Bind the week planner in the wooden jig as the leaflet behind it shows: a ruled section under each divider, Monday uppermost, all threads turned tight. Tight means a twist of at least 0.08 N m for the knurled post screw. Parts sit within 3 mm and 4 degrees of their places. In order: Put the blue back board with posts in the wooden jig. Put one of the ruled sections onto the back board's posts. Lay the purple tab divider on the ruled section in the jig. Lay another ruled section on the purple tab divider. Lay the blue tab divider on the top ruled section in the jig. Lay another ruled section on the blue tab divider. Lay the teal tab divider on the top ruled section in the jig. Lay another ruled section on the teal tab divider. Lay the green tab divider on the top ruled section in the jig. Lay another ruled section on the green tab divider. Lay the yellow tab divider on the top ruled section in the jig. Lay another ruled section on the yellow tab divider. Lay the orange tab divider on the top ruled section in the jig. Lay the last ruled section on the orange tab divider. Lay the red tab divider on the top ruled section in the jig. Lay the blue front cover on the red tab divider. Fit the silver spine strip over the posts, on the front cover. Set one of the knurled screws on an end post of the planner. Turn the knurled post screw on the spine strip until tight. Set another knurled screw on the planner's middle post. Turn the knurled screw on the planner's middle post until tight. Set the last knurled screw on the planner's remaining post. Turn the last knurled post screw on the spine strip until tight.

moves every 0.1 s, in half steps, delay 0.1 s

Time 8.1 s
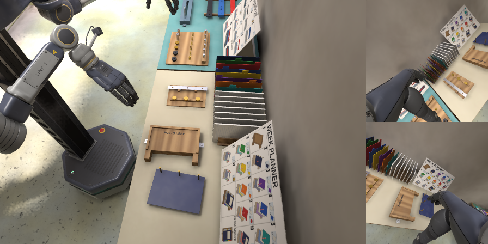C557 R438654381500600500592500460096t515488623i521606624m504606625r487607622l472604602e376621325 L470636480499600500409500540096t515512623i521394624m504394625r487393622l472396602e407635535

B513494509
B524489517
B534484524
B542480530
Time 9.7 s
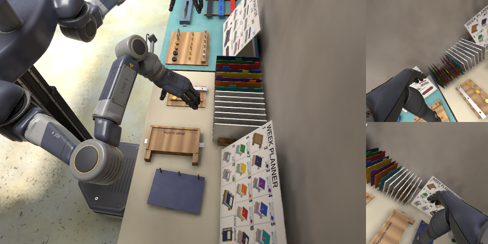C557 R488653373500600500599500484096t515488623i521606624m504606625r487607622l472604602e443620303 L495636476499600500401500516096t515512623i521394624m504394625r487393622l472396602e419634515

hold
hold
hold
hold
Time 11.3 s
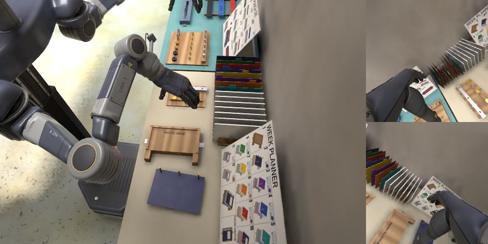C557 R488653374500600500599500484096t515488623i521606624m504606625r487607622l472604602e443620303 L495636477500600500401500516096t515512623i521394624m504394625r487393622l472396602e420634515

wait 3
Rr500498500
Ri501500500m501500500r500475500l501490505
Ri502500500m502500500r501445484l504460505
Ri502500500r502442458l507438483
Rr502464448l506450456
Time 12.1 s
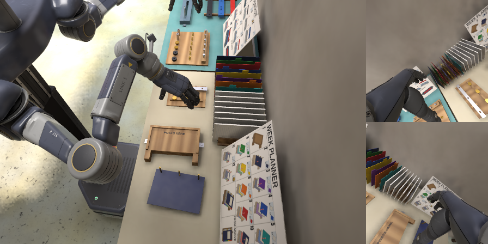C557 R488653374500600500599500484096t515488623i522605624m505606625r488576620l473588609e443620303 L495636477499600500401500516096t515512623i521394624m504394625r487393622l472396602e420634515

Rr501489463l503478457
Rr501499485l500498475
Rr501500496l500500494
Rl501500498
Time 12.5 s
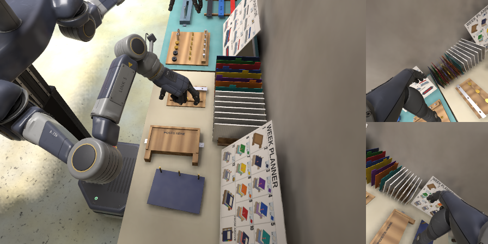C557 R488653374500600500599500484096t515488623i523606624m506606625r490540567l479539563e443620303 L495636477499600500401500516096t515512623i521394624m504394625r487393622l472396602e420634515

Rr500500499l501500498 Lr500502501
Li501500500m501500500r500525500l501510505
Li502500500m502500500r501555484l504540505
Li502500500r502558458l507562483
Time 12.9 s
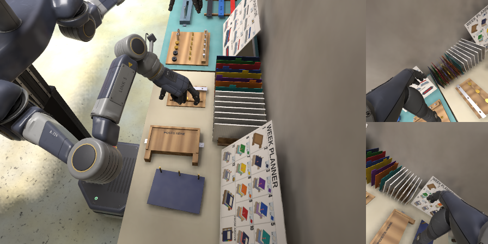C557 R488653374500600500599500484096t515488623i523606624m506606625r490540566l479539560e443620303 L495636477499600500401500516096t515512623i522395624m505394625r488411623l473402606e420634515

Lr502536446l506550456
Lr501512464l503522457
Lr501501486l500502475
Lr500500497l500500494
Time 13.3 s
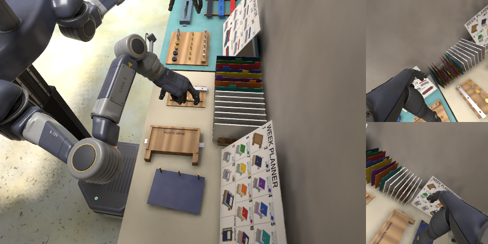C557 R488653374500600500599500484096t515488623i523606624m506606625r490540566l479539560e443620303 L495636477500600500401500516096t515512623i523394624m506394625r490460569l479462565e420634515

R497500497t500505501i500492501m500495500 Lt500495501i501508501m500505500r500500498l500500496
R496504489503506501500t500512501i500485501m500488500 Lt500488501i500515501m500512500
R495510478505512503500t500512501i501486500m500488500 Lt500488501i500514500m500512500
R493518463508522506500t500513500i501489500m500488500 Lt500487500i500511500m500512500
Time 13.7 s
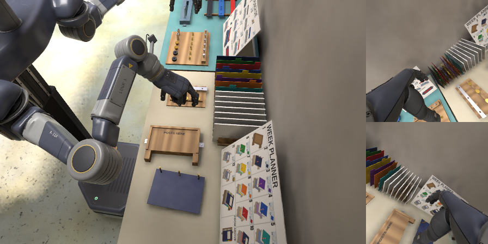C557 R488654372499600501598501481084t515496624i523593626m506598625r490540566l479539560e442621303 L495636477499600500401500516084t515504624i523407626m506402625r490460566l478461560e420634515

R490526449511530507500t500512500i500488500m500488500 Lt500488500i500512500m500512500
R490530442513534507500t500513500i500487500m500488500 Lt500487500i500513500m500512500
R490532440513534508500t500512500i500488500m501488500e476526463 Lt500488500i500512500m500512500
R490534440511534509500t500511500i500490500m501488500e472520463 Lt500489500i500512500m500512500
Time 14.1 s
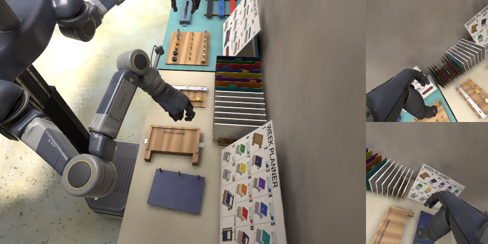C557 R486660362495599510591509460054t515512624i524578625m506583625r490540566l479539560e439626297 L495636477499600500401500516054t515488624i523422625m506417625r490460566l478461559e420634515

R490534440511534509500t500510500i500495500m500489500e470510463 Lt500490500i500512500m500512500
R488536441511536509500t500502500i500497500m500495500e468504464 Lt500491500i500512500m500512500
R488536441513536508500t500503500m500497500e467516466 Lt500490500i500505500m500512500
R490536440513534508500i500498500e465526467 Lt500490500i500504500m500505500
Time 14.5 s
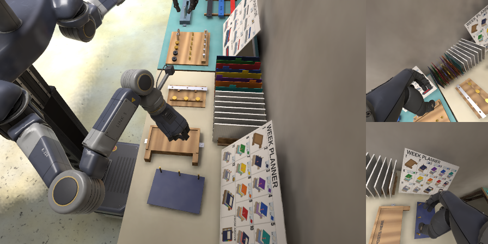C557 R484668350493598521577519439035t515521624i524571625m506571625r490540566l479539560e432629289 L495636477499600500401500516026t515476624i524437626m506433626r490460566l478461559e420635515

R490540440513534508500t500509498i499495499m500495498r500500498l500501498e463530470 Lt500496500m500505500
R488540441511536509500t500503500i500498500m500498500r499500500l500501499 Lt500496500i500502500
R488542441511536509500t500500501i500501500m500501500r500500501 Lt500497499i500503499m500503499
R488544441511534509500t500497501m500502501l500500501 Lt500491498i499505499m500505498r500499498l501499498
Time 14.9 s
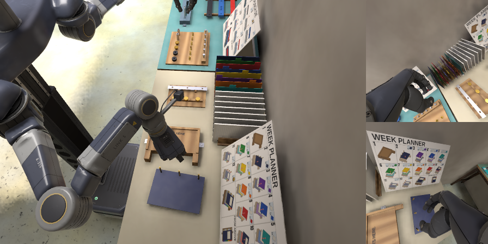C557 R482677337493594532557530423027t515526624i523568625m507568625r490540565l479539559e424636282 L495636476500600500401500516014t515469625i524439626m506439626r490460566l478461559e420634515

R488546441513534508500 Lt500499500i500499500m501500500r500499500l501500500
R488548443513536508500e461534483 Li500498501r500500501
R488550443511536509500e464530486 Ll500500501
R488554441511534507500e463532489 Lm500499500
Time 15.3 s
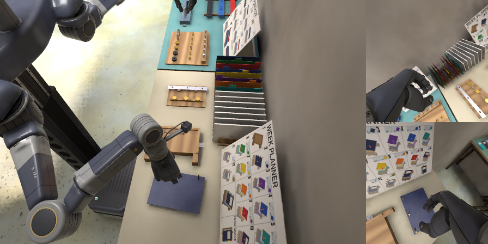C557 R480687325497590543532541415031t515524625i524569625m507570625r490540566l479539560e415644277 L495636476500600500401500516011t515466624i523440626m507440625r490460566l479461559e420634515

R488558441513534507500e460536492
R488564443513536508500e463536495
R488572443511536509500
R487582445511532507500
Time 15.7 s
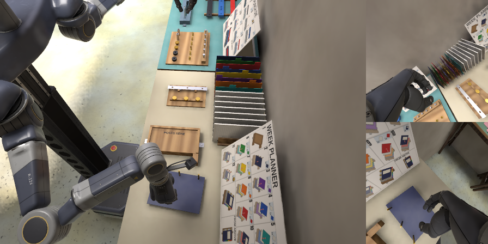C557 R478701313504586551506551414031t515524625i524570625m507570625r490540566l479539560e406651275 L495636476500600500401500516012t515467624i523439626m507440625r490460566l479461560e420634515

R489588451511530507500
R489594459508526506500
R492590469506518505500
R495570483503510501500
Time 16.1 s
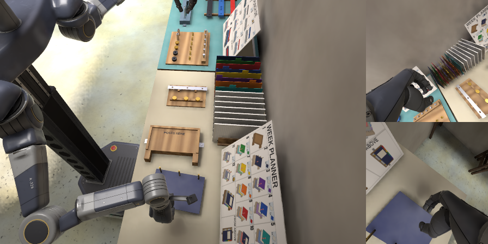C557 R477720303511582556486557419031t515524625i524570625m507570625r490540566l479539560e399662277 L495636476500600500401500516012t515467624i523439626m507440625r490460566l479461560e420634515

R496542493500504500500
R497518499498502501500
R498504501
hold
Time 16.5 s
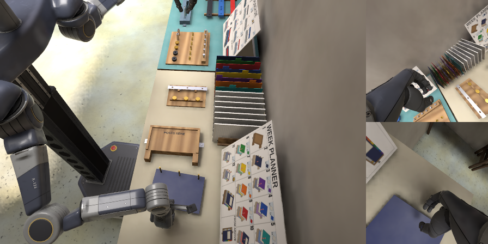C557 R477729302512582556483557420031t515524625i524570625m507570625r490540566l479539560e398667279 L495636476500600500401500516012t515467624i523439626m507440625r490460566l479461560e420634515

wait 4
L496498499
R497498499
hold
hold
hold
R499504503
R500512506
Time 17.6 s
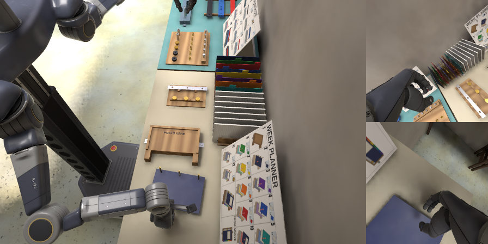C557 R476728302512582556483557420031t515524625i524570625m507570625r490540566l479539560e398667279 L495636476500600500401500516012t515467624i523439626m507440625r490460566l479461560e420634515

R500522508
R501526510
R500520515
R501512516
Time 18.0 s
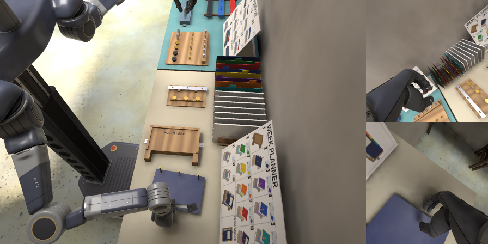C557 R477733303512582556483557420031t515524625i524570625m507570625r490540566l479539560e399669281 L495636476500600500401500516012t515467624i523439626m507440625r490460566l479461560e420634515

R502504518
R503504522t500505500i500497500m500497500
R502504518t500506500m500496501
R502502512t500506500i500496501m500496501
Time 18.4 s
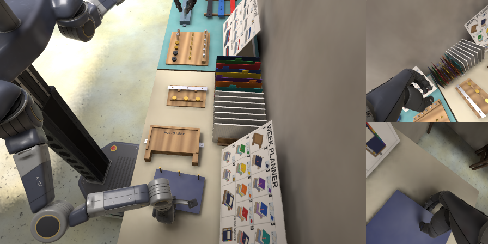C557 R478734307512582555483557419028t515525625i523568625m506567625r490540566l479539560e400670282 L494636476500600500401500516012t515467624i523439626m507440625r490460566l479461560e420634515

R500500506504500499500t500505500i500502501m500496501 L497498499
Rt500505500m500494500
R497498499506500498500t500505500i500503500m500494500
R497496497506500498500t500505500m500494499
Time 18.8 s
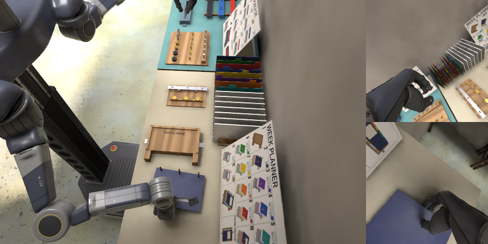C557 R478734308512582557483558420017t515532625i523566625m506561626r490540566l479539560e400670283 L495636476499600500401500516012t515467624i523439626m507440625r490460566l479461560e420634515

R497494497506500498500t500505500m500499499
R497494497506500498500t500506498i500496499m500496498r500500499
R497494497506500498500t501516494i499491498m499491496r500500497l500500498
R497494497504500499500t502523489i499487496m499486493
